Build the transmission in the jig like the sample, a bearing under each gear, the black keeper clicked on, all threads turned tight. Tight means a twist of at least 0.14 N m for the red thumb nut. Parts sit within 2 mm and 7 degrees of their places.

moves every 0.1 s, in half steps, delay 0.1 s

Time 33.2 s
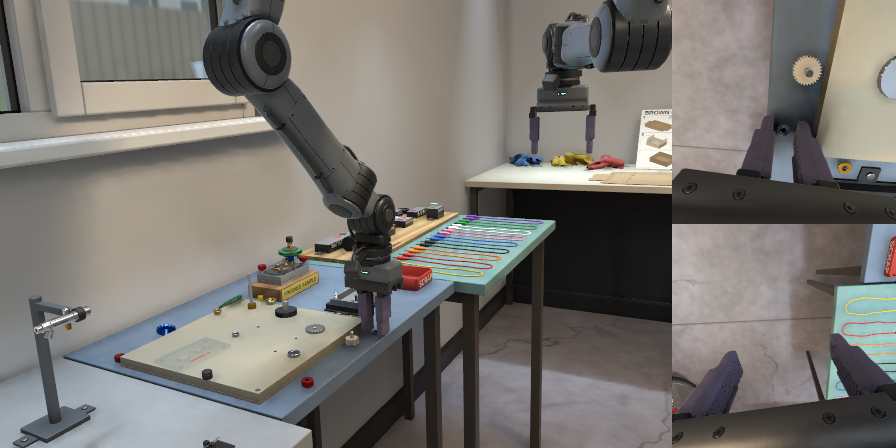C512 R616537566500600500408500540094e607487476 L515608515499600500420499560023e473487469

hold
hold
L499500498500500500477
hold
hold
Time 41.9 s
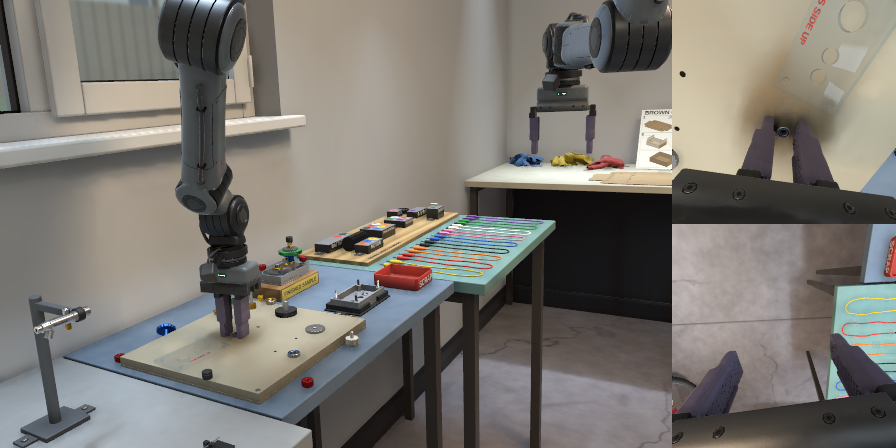C512 R616537566500600500408500540094e607487476 L452604510500600500407500537019e461479456

hold
hold
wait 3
L507482506
L518466514
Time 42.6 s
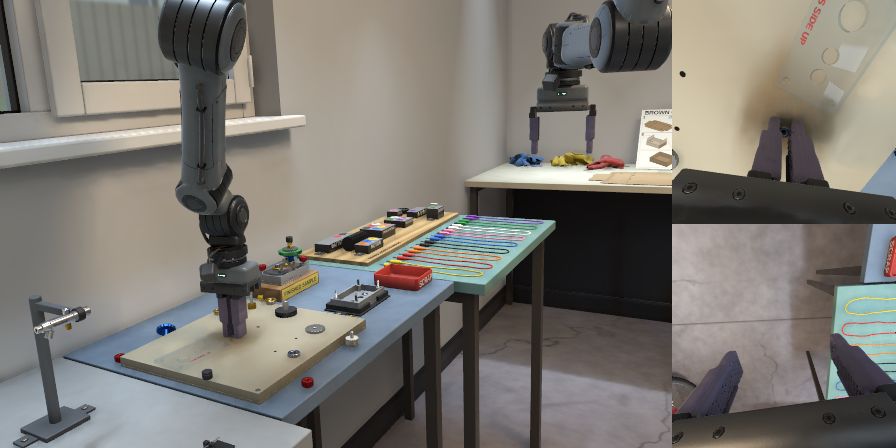C512 R616537566500600500408500540094e607487476 L452604510500600500407500537011e462478455

L539464532500502500500
L561470551500504500500
L577478566500506500500
L580486568500508500500
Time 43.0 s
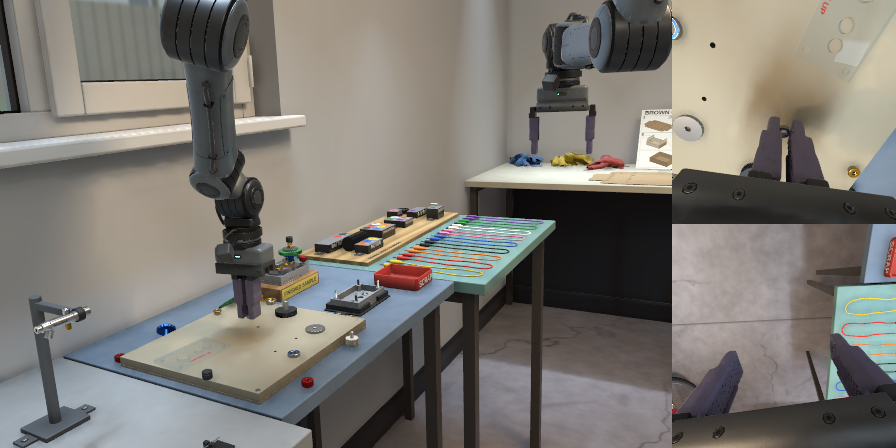C512 R616537566500600500408500540094e607487476 L462596519499600500408499539011e465480456

L583490569500508500500
L583490569500508500500
L583490569500508500500
L580490568500508500500
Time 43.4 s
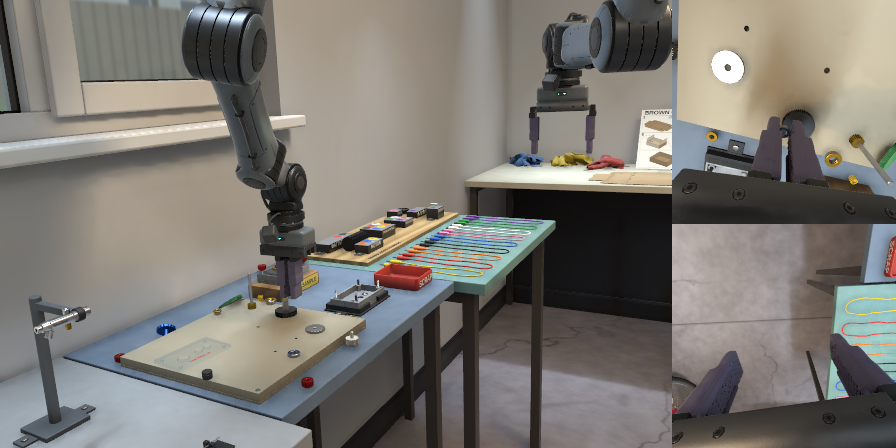C512 R616537566500600500408500540094e607487476 L481594534499600500410499544011e469485466

L580490568500506500500
L580492568500506500500
L579500565500508500500
L572512559500506500500
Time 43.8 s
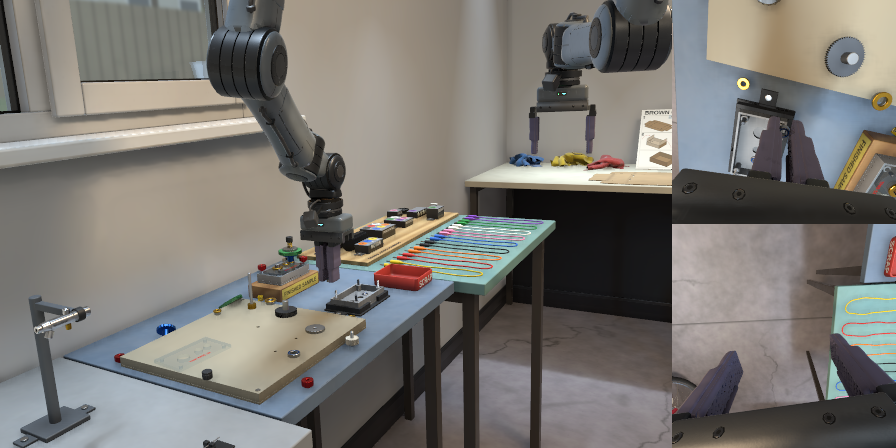C512 R616537566500600500408500540094e607487476 L499592550499600500413499549011e475490479

L554532545500504500500
L536548530500504500500
L515548513
L504540503
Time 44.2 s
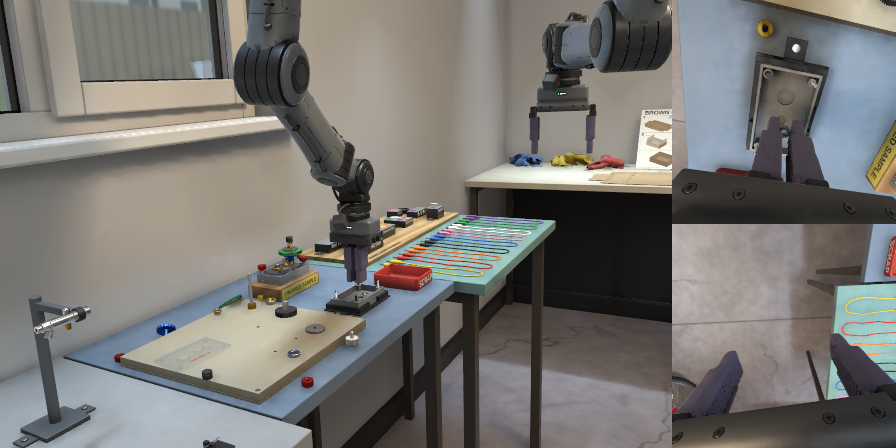C512 R616537566500600500408500540094e607487476 L509600559499600500415499552011e481492493

L499522498
L500506500
hold
hold
L500502500
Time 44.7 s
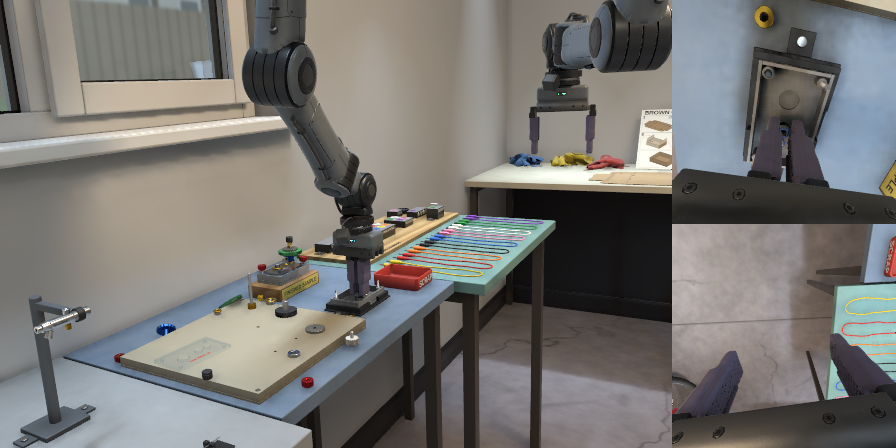C512 R616537566500600500408500540094e607487476 L509604559499600500415499552011e482493494

L503506501
L503506501
L500506500
L499506498
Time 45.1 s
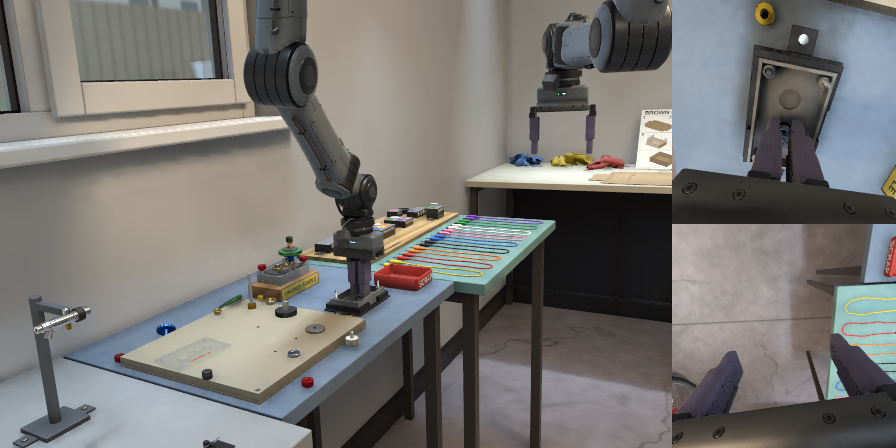C512 R616537566500600500408500540094e607487476 L510605559499600500415499552011e482493496

L500504500
L500504500
L500504500
hold
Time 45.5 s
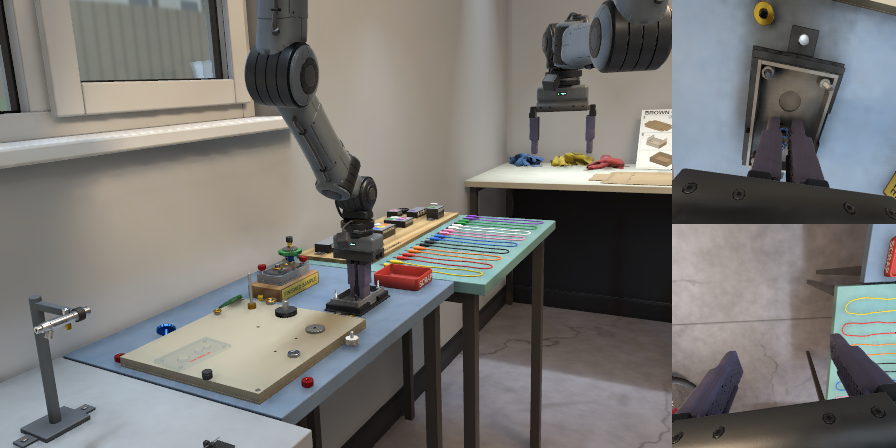C512 R616537566500600500408500540094e607487476 L510606559499600500415499552011e483493496

hold
L500500500500500500510
L500500500500500500505
hold
hold
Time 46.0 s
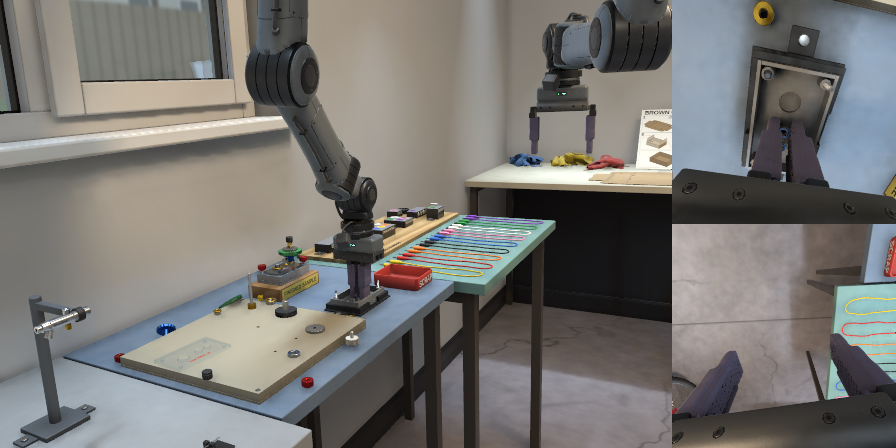C512 R616537566500600500408500540094e607487476 L510606559499600500415499552021e483493496

L500496500
L500480500
L499464498
L495452489
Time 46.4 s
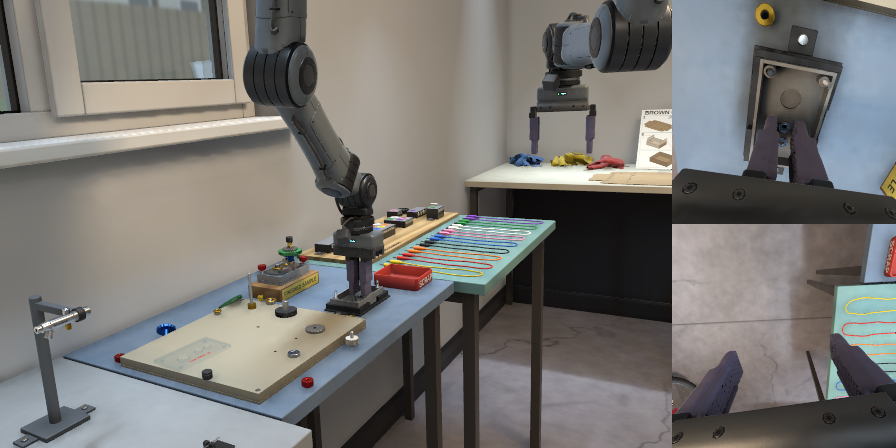C512 R616537566500600500408500540094e607487476 L510602559499600500415499552016e481492493

L490448478500496500514
L483458459500492500500
L477472442500490500500
L469488424500490500500
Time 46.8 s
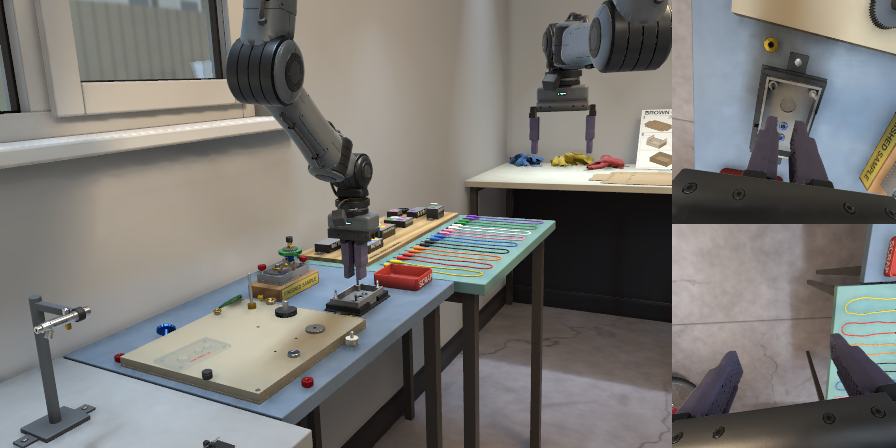C512 R616537566500600500408500540094e607487476 L506593550499600500412499548022e476491480

L462500414500488500500
L460506410500486500500
L462508410500486500500
L462510410500486500500
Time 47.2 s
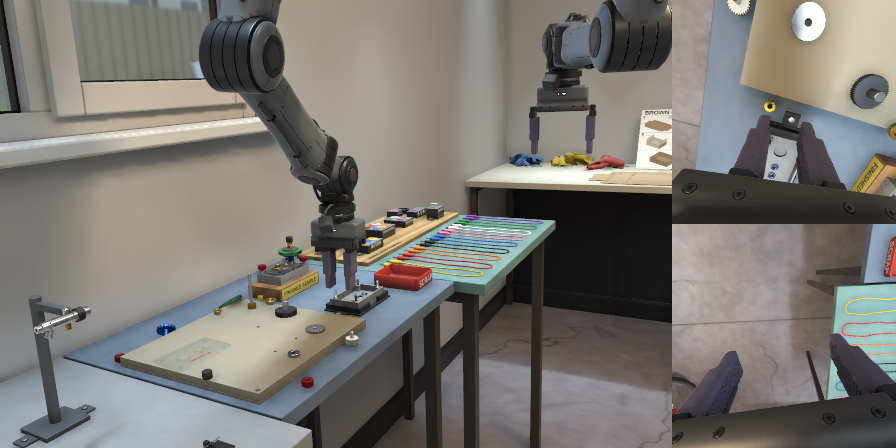C512 R616537566500600500408500540094e607487476 L498593531499600500408499539030e471485463

L461510408500488500500
L461510408500488500500e494464435
L462508410500486500500e498464439
L464508409500486500500
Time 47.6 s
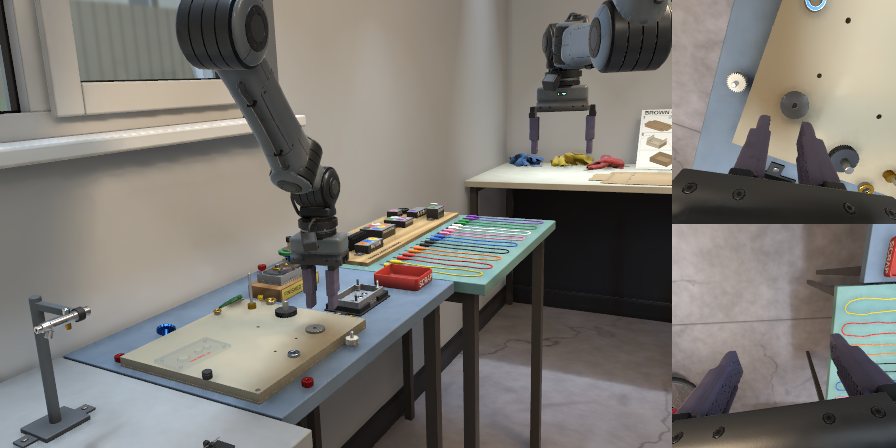C512 R616537566500600500408500540094e607487476 L490595510499600500404499529030e469477449

L460510410500488500500
L462512414500490500500
L468512422500492500500
L476512445500494500500
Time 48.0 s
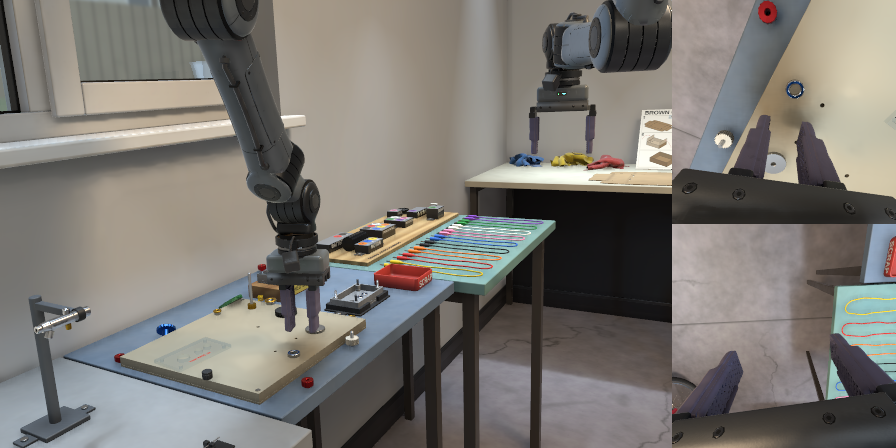C512 R616537566500600500408500540094e607487476 L482598491499600500402499521030e467470440

L485514467
L493508486
hold
L500500500
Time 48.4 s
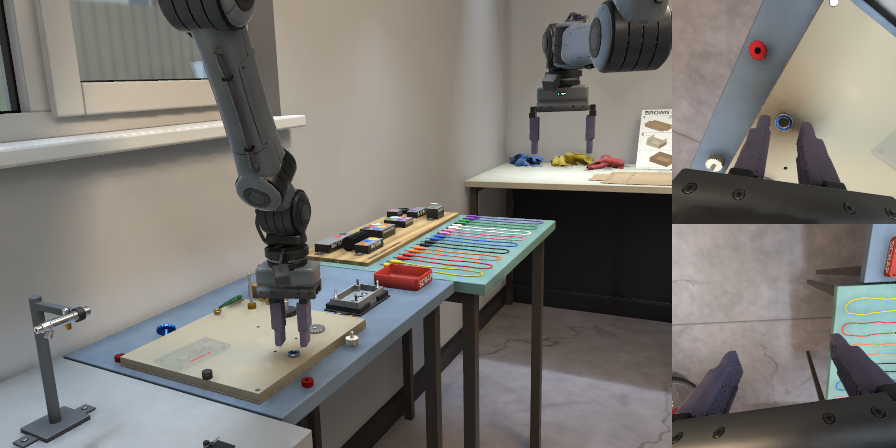C512 R616537566500600500408500540094e607487476 L480599486499600500402499520030e467469439

hold
L500502500
L500512500
L502522499
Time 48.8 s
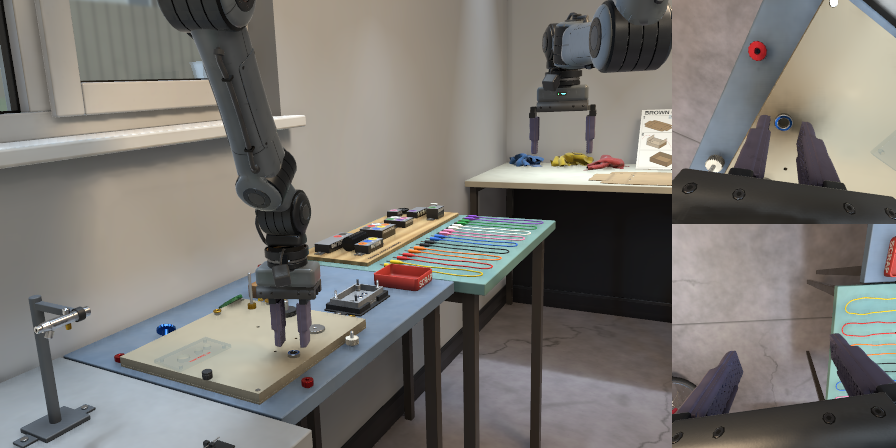C512 R616537566500600500408500540094e607487476 L479601486499600500402499520030e467469439

L503520501
L500512500
L500506500
L501504502
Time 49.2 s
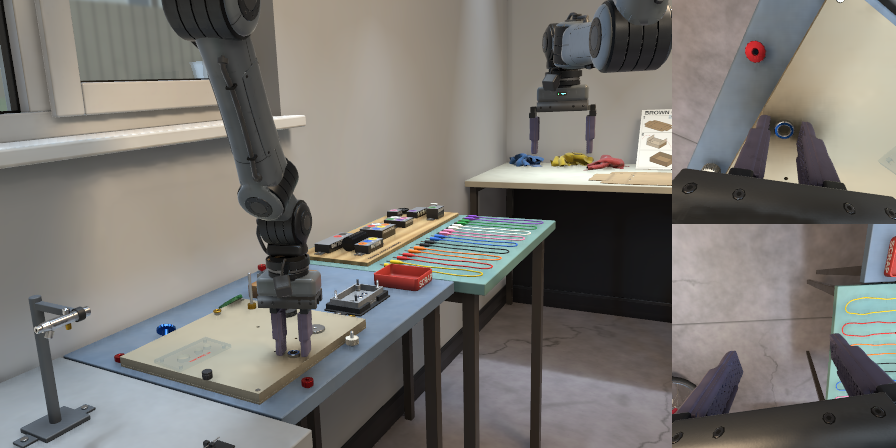C512 R616537566500600500408500540094e607487476 L480604486499600500402499520030e468471441

hold
hold
L499500498500500500469
hold
hold
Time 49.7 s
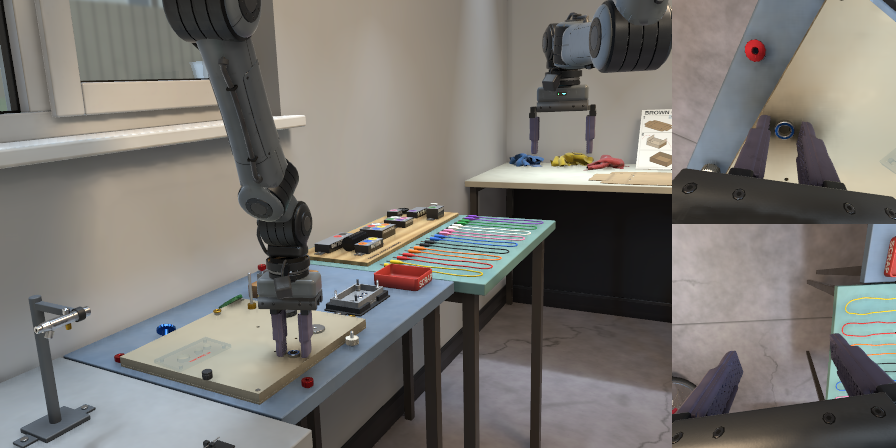C512 R616537566500600500408500540094e607487476 L480604486499600500402499520030e468471441

hold
hold
hold
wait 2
L503484507
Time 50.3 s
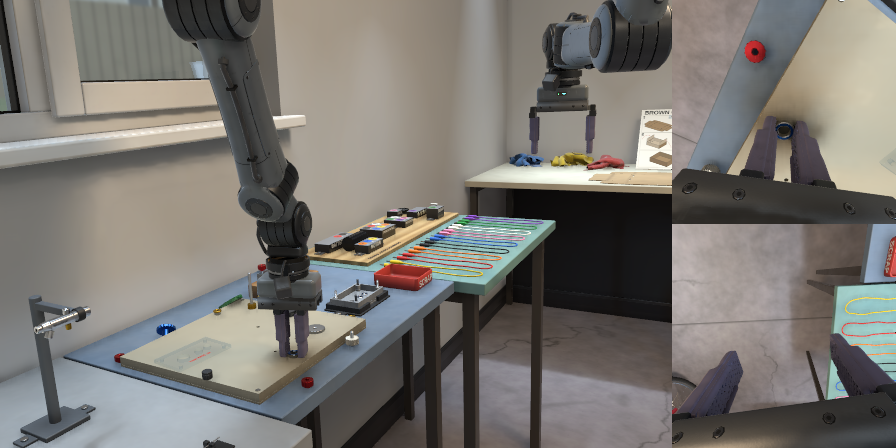C512 R616537566500600500408500540094e607487476 L480604486499600500402499520019e468471441

L507466519
L517464545500496500500
L528470569500494500500
L537478589500492500500
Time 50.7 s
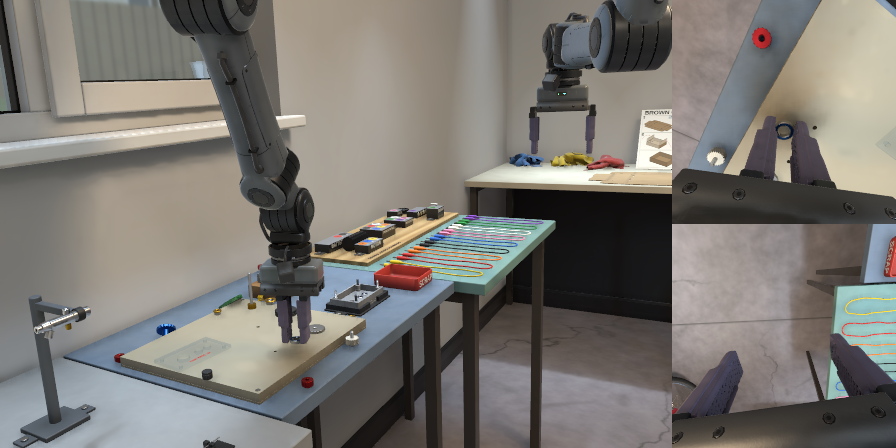C512 R616537566500600500408500540094e607487476 L482598493499600500402499518019e469471441

L538484595500490500500
L538488595500488500500
L540490594500488500500
L538492595500488500500
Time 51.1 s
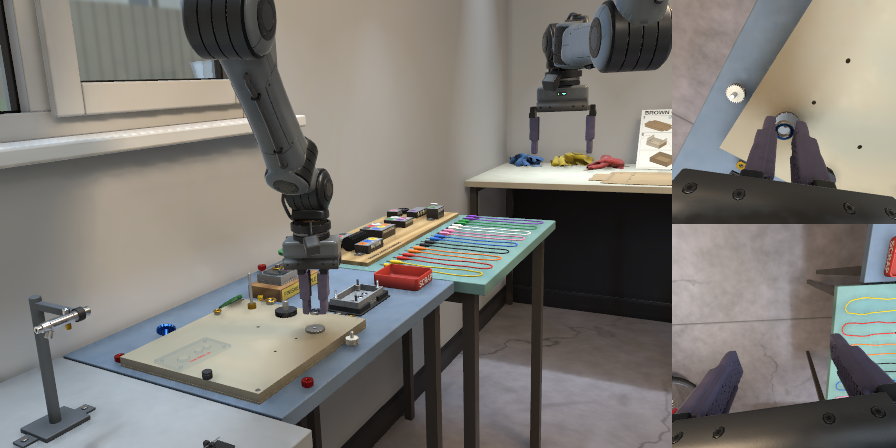C512 R616537566500600500408500540094e607487476 L491594514499600500401499511019e475480451

L537492598500490500500
L539490597500490500500
L540492594500488500500
L536502587500490500500
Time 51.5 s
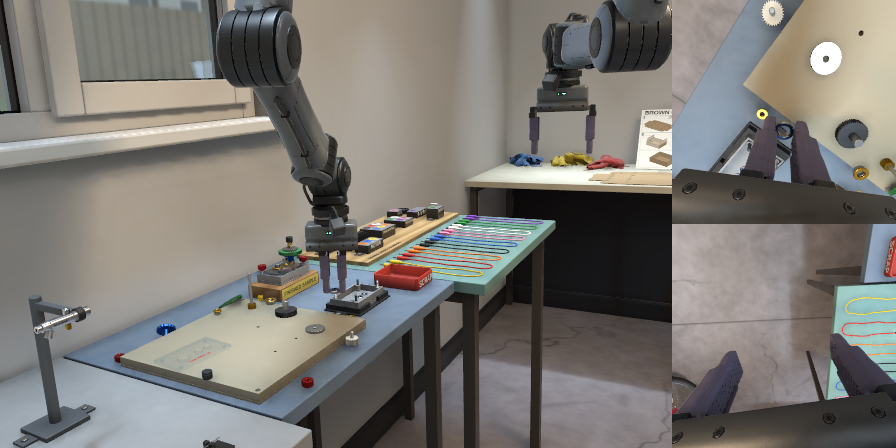C512 R616537566500600500408500540094e607487476 L499592536500600500400500502019e481488465

L530514579500492500500
L523532558500492500500
L515546537500494500500
L508548516
